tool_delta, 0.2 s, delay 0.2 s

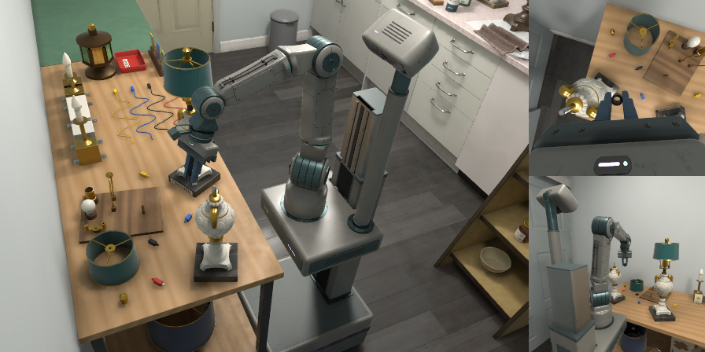R -160 875 956, -22 95 -22, -71 0 70, 18. Base. Camera 1204, 4 67 74, 100 -5 0

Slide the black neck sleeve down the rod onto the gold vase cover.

R507429446498501507497 B500500500
